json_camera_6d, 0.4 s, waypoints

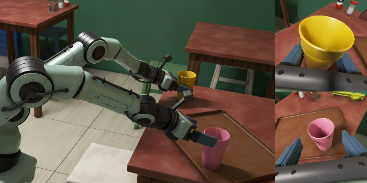R 187 120 1056, 77 32 55, 41 42 -81, 94. L 207 -16 1526, 89 32 31, 15 44 -89, 70. Camera 682, 8 -90 -43
{"right": {"position": [0.187, 0.120, 1.056], "rotation": [0.491, -0.850, -0.192, 0.405, 0.418, -0.813], "gripper": 0.094}, "left": {"position": [0.207, -0.016, 1.526], "rotation": [0.423, -0.839, -0.341, 0.151, 0.437, -0.887], "gripper": 0.070}}

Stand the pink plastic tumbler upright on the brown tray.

{"right": {"position": [0.144, 0.099, 1.023], "rotation": [0.495, -0.848, -0.190, 0.406, 0.419, -0.812], "gripper": 0.094}, "left": {"position": [0.207, -0.012, 1.528], "rotation": [0.423, -0.839, -0.342, 0.151, 0.437, -0.887], "gripper": 0.047}}
